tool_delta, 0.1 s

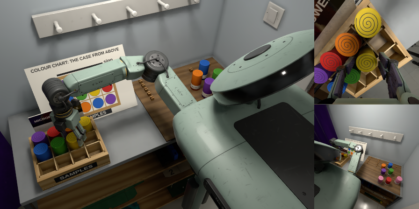R -308 812 581, 0 100 0, 96 0 -29, 64. Base. Camera 1709, 2 73 69, 100 -2 0

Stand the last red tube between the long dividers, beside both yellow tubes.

R502503476
